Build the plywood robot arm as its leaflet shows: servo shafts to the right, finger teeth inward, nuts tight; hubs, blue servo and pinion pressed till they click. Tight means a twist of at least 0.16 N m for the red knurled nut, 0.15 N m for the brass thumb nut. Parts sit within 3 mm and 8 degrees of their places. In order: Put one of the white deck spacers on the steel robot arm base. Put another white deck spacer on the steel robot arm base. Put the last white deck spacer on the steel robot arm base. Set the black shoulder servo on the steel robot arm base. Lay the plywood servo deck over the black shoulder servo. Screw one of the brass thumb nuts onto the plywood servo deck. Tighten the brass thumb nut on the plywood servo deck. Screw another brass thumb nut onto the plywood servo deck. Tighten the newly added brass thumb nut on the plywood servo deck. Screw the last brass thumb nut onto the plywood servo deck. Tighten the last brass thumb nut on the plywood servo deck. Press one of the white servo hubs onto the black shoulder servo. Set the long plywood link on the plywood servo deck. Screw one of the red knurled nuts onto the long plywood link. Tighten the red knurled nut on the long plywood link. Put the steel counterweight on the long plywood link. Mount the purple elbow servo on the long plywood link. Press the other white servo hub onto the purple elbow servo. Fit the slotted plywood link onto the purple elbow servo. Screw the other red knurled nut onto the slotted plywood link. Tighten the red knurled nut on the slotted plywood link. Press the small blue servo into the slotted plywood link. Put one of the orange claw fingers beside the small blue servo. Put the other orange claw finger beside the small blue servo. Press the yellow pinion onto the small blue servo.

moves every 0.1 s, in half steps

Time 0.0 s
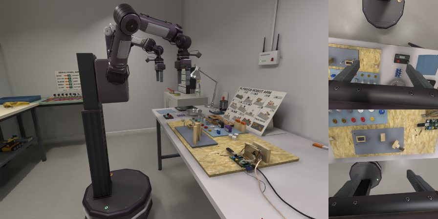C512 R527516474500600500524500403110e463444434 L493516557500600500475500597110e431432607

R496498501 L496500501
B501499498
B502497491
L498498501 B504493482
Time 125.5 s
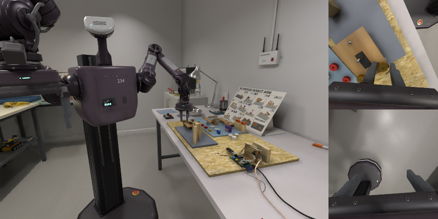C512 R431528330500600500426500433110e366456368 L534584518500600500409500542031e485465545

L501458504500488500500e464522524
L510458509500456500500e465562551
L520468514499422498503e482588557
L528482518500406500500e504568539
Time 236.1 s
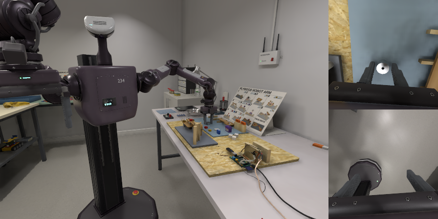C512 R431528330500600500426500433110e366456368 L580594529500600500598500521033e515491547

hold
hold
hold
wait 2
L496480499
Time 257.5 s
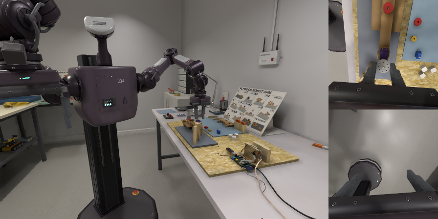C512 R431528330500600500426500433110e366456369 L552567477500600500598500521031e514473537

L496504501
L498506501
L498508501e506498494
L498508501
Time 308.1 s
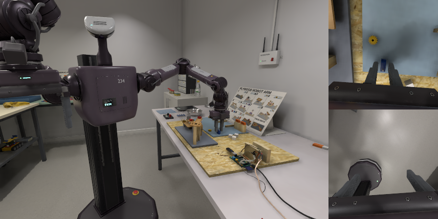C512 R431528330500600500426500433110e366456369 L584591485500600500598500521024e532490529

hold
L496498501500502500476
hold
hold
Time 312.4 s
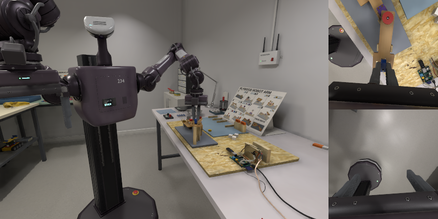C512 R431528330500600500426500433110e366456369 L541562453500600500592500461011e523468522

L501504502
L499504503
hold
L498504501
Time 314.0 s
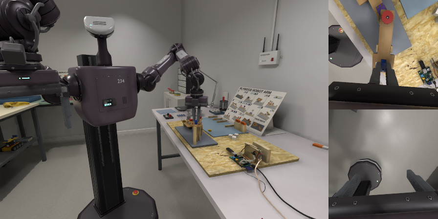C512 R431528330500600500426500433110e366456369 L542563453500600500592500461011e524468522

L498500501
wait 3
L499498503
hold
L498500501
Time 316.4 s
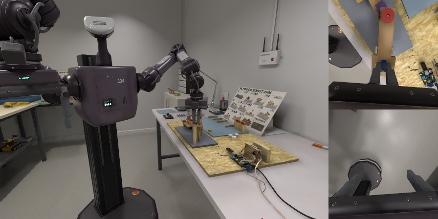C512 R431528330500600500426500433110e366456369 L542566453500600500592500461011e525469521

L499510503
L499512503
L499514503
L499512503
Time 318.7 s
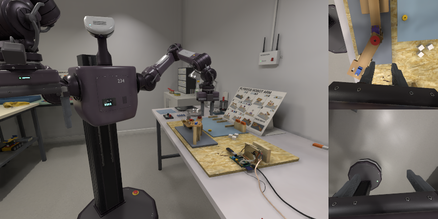C512 R431528330500600500426500433110e366456369 L561559465500600500599500513041e521468526

L602504565502420499500e516514496
L602508565500420500500e523518492
L602510565499420498500e526518484
L600512566501420497500e526508467
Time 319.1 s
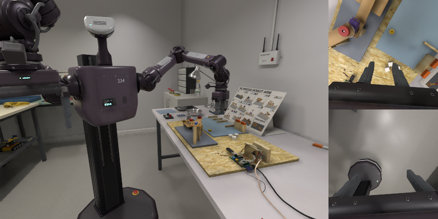C512 R431528330500600500426500433110e366456368 L584561480499600499574501568041e525472524

L600514566502420499500e532510459
L602516563502420499500e541526455
L602522563501422497500e548538451
L597524563501424497500
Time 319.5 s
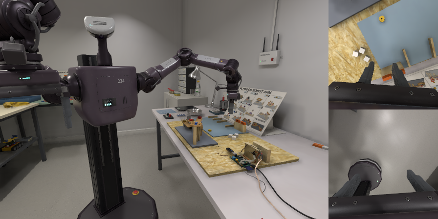C512 R431528330500600500426500433110e366456369 L607565494499600500522500598041e533476515

L591524558499428498500
L577522549499438498500e543552431
L555516535499454498500e532546442
L533508520501472497500
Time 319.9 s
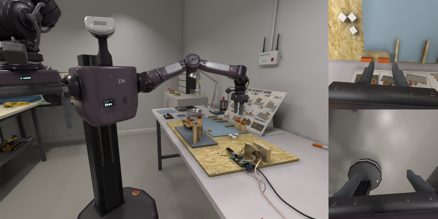C512 R431528330500600500426500433110e366456369 L622569504499600500480500598041e542487502

hold
hold
L496498501
L498498501500500500500
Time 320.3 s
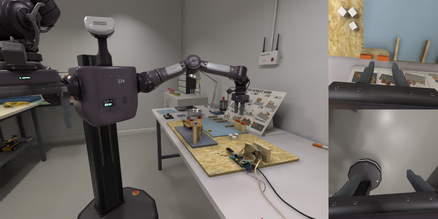C512 R431528330500600500426500433110e365456369 L623569505500600500478500598041e543489500

hold
hold
L496516499
L496534499
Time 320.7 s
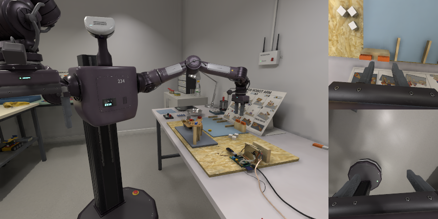C512 R431528330500600500426500433110e366456369 L623572504500600500478500598041e544490500

L496544501
L496544499
L496536499
L496526501
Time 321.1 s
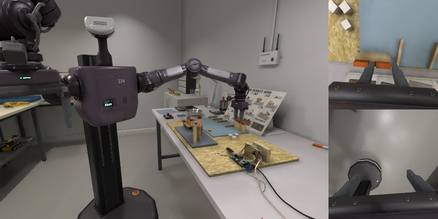C512 R431528330500600500426500433110e366456369 L623581505500600500478500598041e545494502

L498512501
hold
L496496499
L496496499500500500460
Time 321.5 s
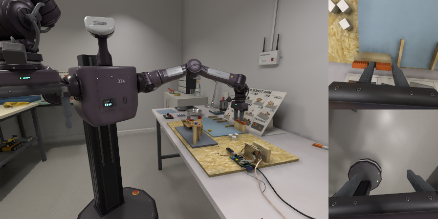C512 R431528330500600500426500433110e366456369 L623583504500600500478500598041e545495502

hold
hold
hold
hold
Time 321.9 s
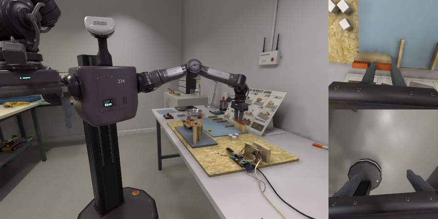C512 R431528330500600500426500433110e366456369 L623583504500600500478500598033e545495502

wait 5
L496496499
L494496500
hold
hold
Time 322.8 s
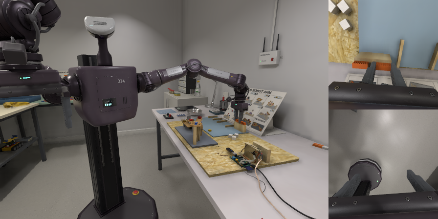C512 R431528330500600500426500433110e366456369 L623582504500600500478500598033e545494502

L496474499
L496446499
L495414498499502498500
L490398497500508500500
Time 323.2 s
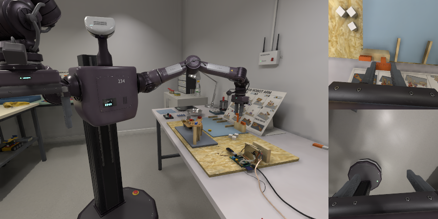C512 R431528330500600500426500433110e365456369 L622569504500600500480500598033e543489502

L466412483500538500500
L439438467500570500500
L424456460501588502500
L419468457501596502500
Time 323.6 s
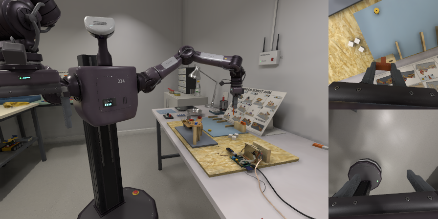C512 R431528330500600500426500433110e366456369 L610556497500600500533500594033e535474508

L416474456500600500500e455454540
L417476453500602500500e457458533
L417476453501602502500
L415478454501600502500
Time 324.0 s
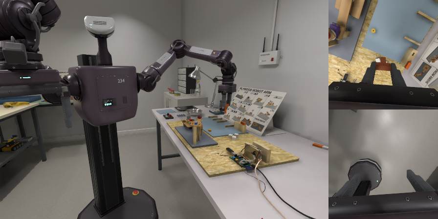C512 R431528330500600500426500433110e366456369 L592551486500600500590500544033e524464515

L415480454500600500500e463478522
L417480453500598500500e473496531
L418482455500600500500e476492521
L418484455501600502500e481494518
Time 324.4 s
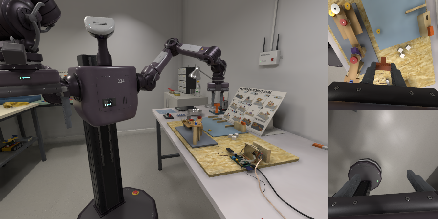C512 R431528330500600500426500433110e366456369 L574548476501600500595500470033e516460521

L419486453501600502500e481492513
L417488453501600502500e482492509
L417488453500600500500e489498510
L418490455498600501500
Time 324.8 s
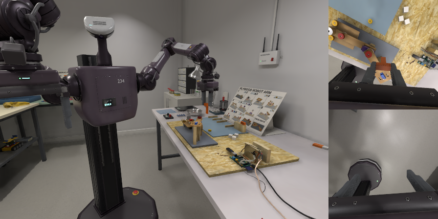C512 R431528330500600500426500433110e366456369 L557545465501600500548500412033e512459525

L418492455499600503500e499500503
L420494455501598502500e506502498
L425508457501592502500
L431522463499584503500e519508489
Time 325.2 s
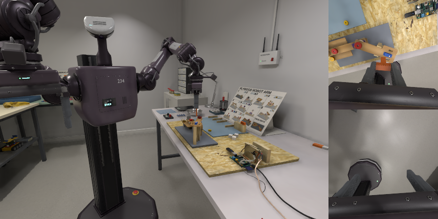C512 R431528330500600500426500433110e366456369 L540546455500600501477501403033e511459524

L455536476498554501500e532522495
L483544493498520501500e532522495
L498532501
L501512502
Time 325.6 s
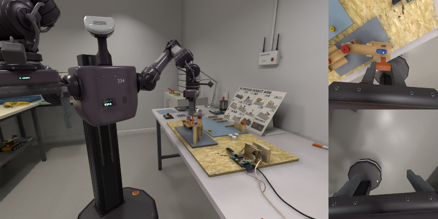C512 R431528330500600500426500433110e366456368 L536554453500600500461500408033e517463524

hold
hold
hold
hold
L501500502
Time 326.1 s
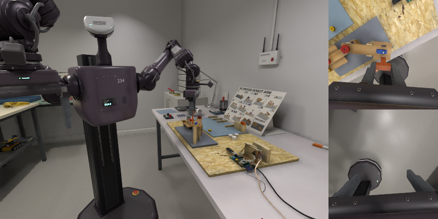C512 R431528330500600500426500433110e366456368 L536553453500600500462500408033e517463524

L501500502
L501500502
hold
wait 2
L499500503
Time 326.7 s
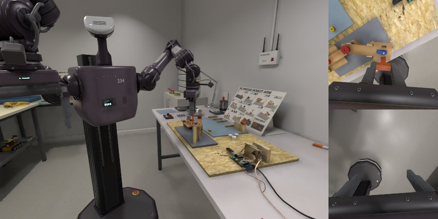C512 R431528330500600500426500433110e366456368 L537554453500600500462500408033e517463524

L499502503
L499502503
L498502501
L498504501
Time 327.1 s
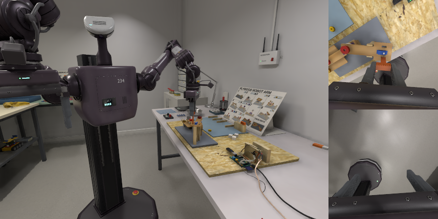C512 R431528330500600500426500433110e366456368 L537555453500600500462500408033e517463524

L499504503
L499506503
L498508501
L498510501
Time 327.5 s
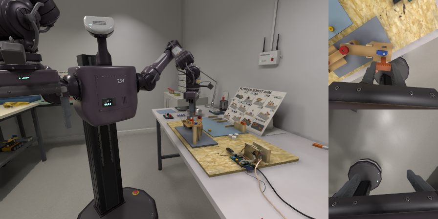C512 R431528330500600500426500433110e366456368 L537556453500600500462500408033e518463523

L501512502
L501510502
L500510500
L498510501
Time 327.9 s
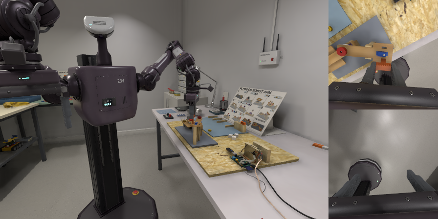C512 R431528330500600500426500433110e366456368 L537559453500600500462500408033e519464523

L498510501
L501510502
L501510502
L499510503
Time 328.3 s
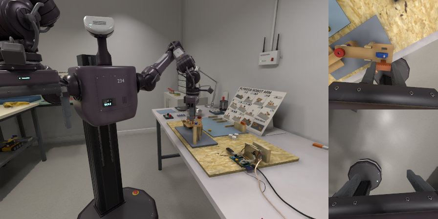C512 R431528330500600500426500433110e366456368 L537561453500600500462500408033e520465522

L499510503
L501510502
L500510500
L500510500
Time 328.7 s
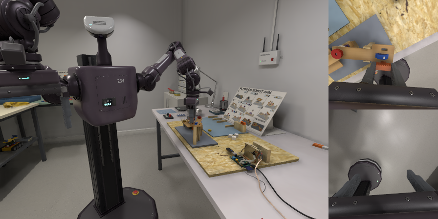C512 R431528330500600500426500433110e366456368 L537564453500600500462500408033e522466522

L500512500
L501512502
L501510502
L501508502
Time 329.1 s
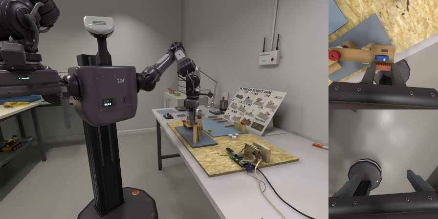C512 R431528330500600500426500433110e366456368 L537566453500600500462500408033e523466521

L501506502
L499500503
hold
hold
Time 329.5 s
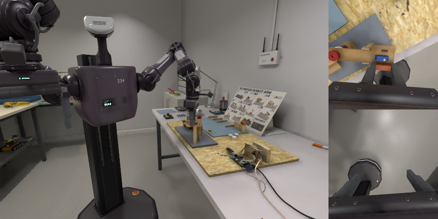C512 R431528330500600500426500433110e366456368 L537566453500600500462500408033e523467521

hold
hold
hold
L501500502500500500510
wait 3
L498494501
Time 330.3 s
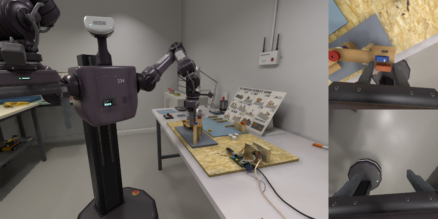C512 R431528330500600500426500433110e366456368 L537566453500600500462500408043e523467521

L496476501
L503458503
L533456516500494500500
L567466531500486500503
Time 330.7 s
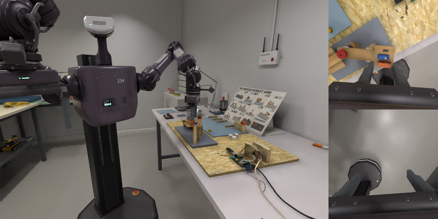C512 R431528330500600500426500433110e366456368 L540559454500600500463500407043e520465523

L588482538500482500500
L596496542502480499500
L597504544502480499500
L597506544499480498500
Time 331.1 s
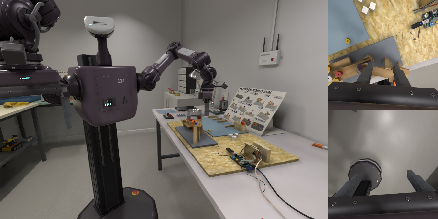C512 R431528330500600500426500433110e366456368 L560558463499600500477500403046e520466524

L597506544499480498500
L597508544502480499500
L598512541502482499500
L598514541499482498500
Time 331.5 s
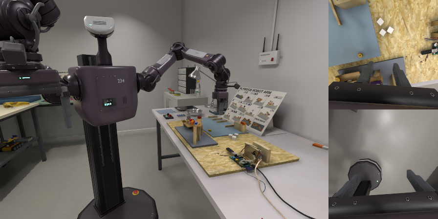C512 R431528330500600500426500433110e366456369 L582560473499600500492500400046e525467518

L596516542499480498500
L594518543499480498500
L595520540501482497500
L595520538501482497500
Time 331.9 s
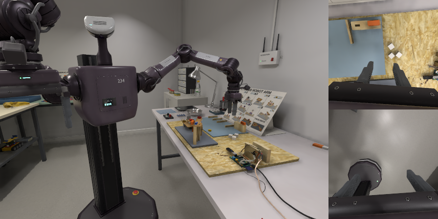C512 R431528330500600500426500433110e366456369 L604564483499600500507500400046e534473508

L593522539499482498500
L586522537499482498500
L568518531500486500500
L547512519500490500500
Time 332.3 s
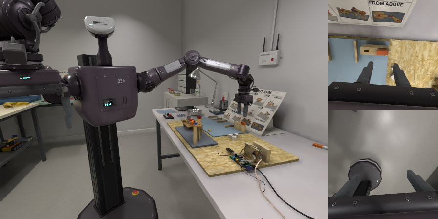C512 R431528330500600500426500433110e365456369 L622568491499600500519500402046e543485495

L522506509501494497500
L503500503
hold
hold
